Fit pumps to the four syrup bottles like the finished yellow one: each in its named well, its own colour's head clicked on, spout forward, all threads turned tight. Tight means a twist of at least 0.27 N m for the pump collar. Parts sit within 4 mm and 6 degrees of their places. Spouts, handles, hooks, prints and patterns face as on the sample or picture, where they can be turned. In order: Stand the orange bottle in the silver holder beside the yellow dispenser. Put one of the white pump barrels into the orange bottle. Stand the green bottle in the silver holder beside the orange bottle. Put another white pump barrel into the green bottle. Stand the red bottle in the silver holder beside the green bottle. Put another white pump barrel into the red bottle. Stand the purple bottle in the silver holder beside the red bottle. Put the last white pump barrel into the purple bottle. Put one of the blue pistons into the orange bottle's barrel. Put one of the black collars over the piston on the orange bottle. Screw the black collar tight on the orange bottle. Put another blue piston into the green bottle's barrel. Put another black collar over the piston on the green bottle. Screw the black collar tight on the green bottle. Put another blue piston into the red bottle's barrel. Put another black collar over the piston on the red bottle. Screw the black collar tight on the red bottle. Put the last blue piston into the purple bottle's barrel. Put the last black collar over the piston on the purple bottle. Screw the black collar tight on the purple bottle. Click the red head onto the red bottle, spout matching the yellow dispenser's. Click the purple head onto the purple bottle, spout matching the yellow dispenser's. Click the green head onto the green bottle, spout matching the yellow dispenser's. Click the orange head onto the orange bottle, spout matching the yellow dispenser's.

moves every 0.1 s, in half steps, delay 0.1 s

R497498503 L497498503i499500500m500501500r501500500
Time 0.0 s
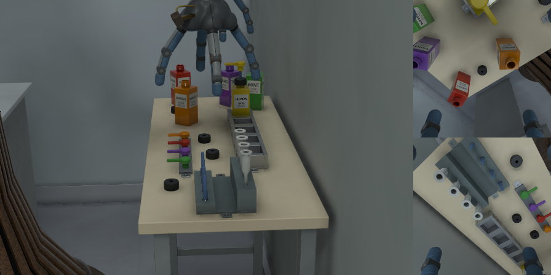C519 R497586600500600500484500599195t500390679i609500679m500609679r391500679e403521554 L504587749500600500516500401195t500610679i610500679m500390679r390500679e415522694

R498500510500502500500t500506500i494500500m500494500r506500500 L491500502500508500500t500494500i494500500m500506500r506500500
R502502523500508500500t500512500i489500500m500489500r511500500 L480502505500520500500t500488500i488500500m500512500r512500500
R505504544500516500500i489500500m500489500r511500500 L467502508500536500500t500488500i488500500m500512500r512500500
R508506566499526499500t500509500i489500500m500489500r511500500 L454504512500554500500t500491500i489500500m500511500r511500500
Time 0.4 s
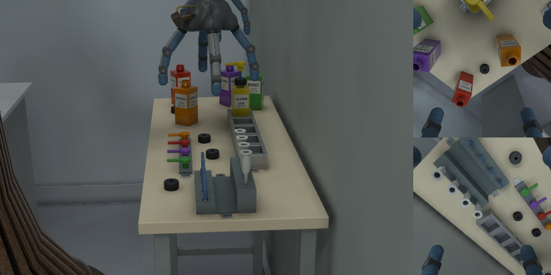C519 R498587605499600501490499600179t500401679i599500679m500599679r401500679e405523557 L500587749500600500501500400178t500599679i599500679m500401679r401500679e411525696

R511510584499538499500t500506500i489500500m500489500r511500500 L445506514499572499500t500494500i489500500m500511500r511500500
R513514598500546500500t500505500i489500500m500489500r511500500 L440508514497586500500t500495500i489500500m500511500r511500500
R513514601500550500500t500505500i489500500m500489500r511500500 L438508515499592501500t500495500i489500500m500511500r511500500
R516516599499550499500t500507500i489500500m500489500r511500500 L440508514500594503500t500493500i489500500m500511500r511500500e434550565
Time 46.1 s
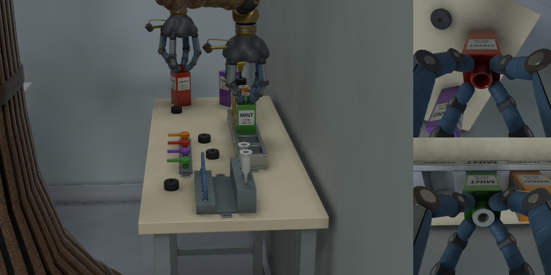C519 R524625695501600503568497573036t500472678i527500678m500528678r473500679e453530619 L473626796500600500406500534034t500526679i527500679m500472679r474500679e371544778

R497496500i501500501 Lt500495500i495500500m500505500r506500500
L499500499t500495500i495500500m500505500r505500500
Lt500499500i499500500m500505500r499500500
Lt500496498i494500497m500505498r506500497
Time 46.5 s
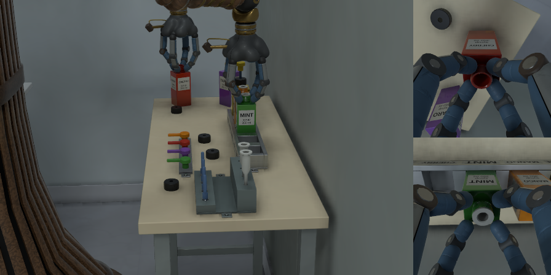C519 R524624695501600503568497573041t500470679i531500679m500530678r470500679e453530619 L473626797500600500406500534024t500521680i523500680m500477679r479500680e371544778

Lt500484491i476500486m500522487r524500486
Lt500473482i462500473m500536474r538500473
L497498497t500469479i457500467m500541468r543500467
R497498497
Lt500471480i458500468
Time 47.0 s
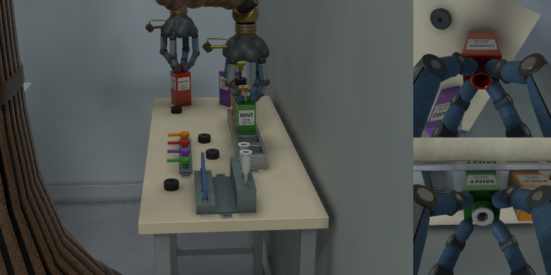C519 R524624695501600503568497573041t500470679i531500679m500530678r470500679e453530619 L473626796500600500406500534020t500519678i521500678m500479678r481500678e371544778

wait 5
L497494497
hold
hold
R497484497 L499482499
R499470496 L497466494500502500500
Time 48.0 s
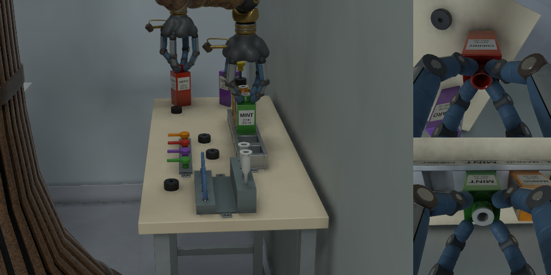C519 R524623695501600503568497573041t500470679i531500679m500530678r470500679e452531619 L473625796500600500406500534020t500519678i521500678m500479678r481500678e370544778

R498458489 L493458471
R495452477 L489454446501504499500e486496505
R494462452 L484456420501506499500e481496506
R493478423e478512452 L484464404501506499500e484498501
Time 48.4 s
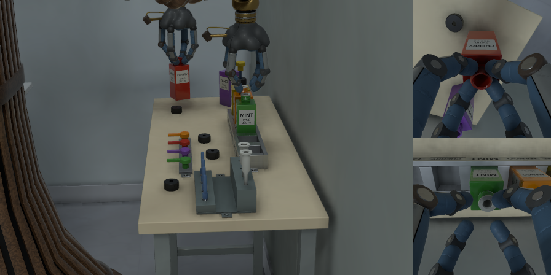C519 R524615692502600503568496573041t500470679i531500679m500530678r470500679e451531615 L472617789501600501407500536020t500519678i521500678m500479678r481500678e368543779

R491490403499502501500e467514446 L487472396500506500500e493500493
R491494395e460516447 L491474395500508500500e502504490
R491498395499500501500 L500474395500508500500e515508484
R491498392 L508472396500508500500e525514477
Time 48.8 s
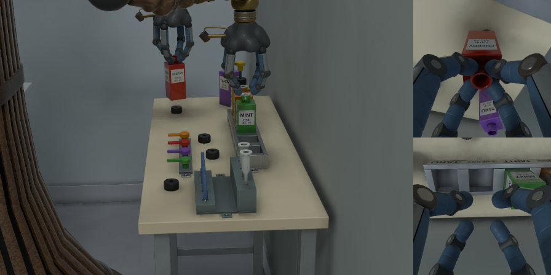C519 R522613671501600503568497573041t500470679i531500679m500530678r470500679e442535603 L469612766502600502409501541020t500519678i521500678m500479678r481500678e364543779

R490498393 L515472397501508499500e536516468
R490498393496500501500 L521472398501508499500e542518460
R493498393 L525470399501508499500r541501468e548520451
R491498395 L529470401501508499500e551522443
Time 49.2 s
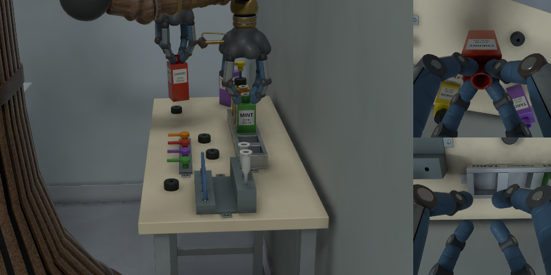C519 R521612648501600502568498573041t500470679i531500679m500530678r470500679e431539594 L473606744503600503411501546020t500519678i521500678m500479678r481500678e371546773

R490498393 L532472401501508499500e553520433
R491498392 L535472404501508499500
R491498395 L536472406501508499500
R490498396497500503500 L540470407501508499500
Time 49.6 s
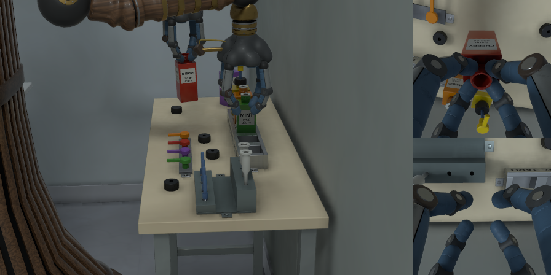C519 R519612624501600502568498573041t500470679i531500679m500530678r470500679e421541587 L481600723504600504414501552020t500519678i521500678m500479678r481500678e381550760

R490500399 L544470409503508497500
R491504406e485492468 L546472410503508497500
R492512426497502500500e491492473 L551472413503508497500
R494518446 L555470418501508499500
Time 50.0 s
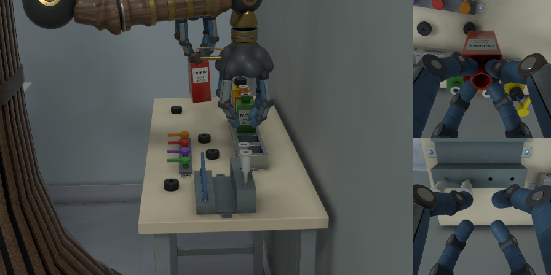C519 R517613603500600501568499573041t500470679i531500679m500530678r470500679e415541581 L491595702505600506418501557020t500519678i521500678m500479678r481500678e392551738

R496520471 L561472421500508497500
R498518491 L567474428502508496500
R496512501 L573476434503508497500
R497502503 L577482439503508497500e563460408
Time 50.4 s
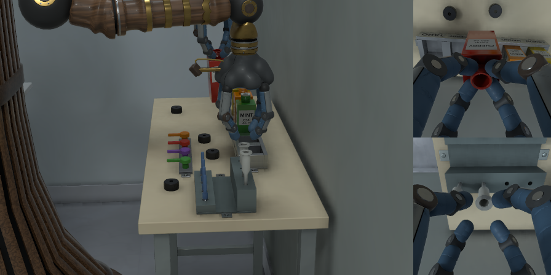C519 R517618597500600500569500573041t500470679i531500679m500530678r470500679e414540579 L505590685505600507421500562020t500519678i521500678m500479678r481500678e404546715

L572504446502506496500e558460426
L560528453502506496500
L538558471502506496500
L519580488500506497500
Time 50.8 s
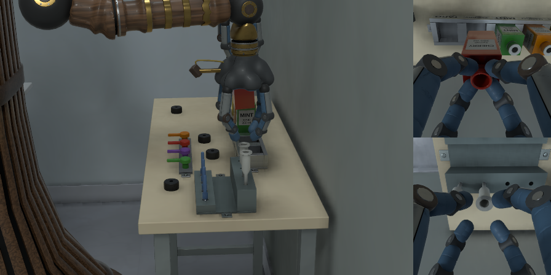C519 R517618597500600500569500573041t500470679i531500679m500530678r470500679e413541580 L521593672506599508425499566020t500519678i521500678m500479678r481500678e416538699

L503578500500504497500
L497562503499502496500
L496544504499502496500
L496528504
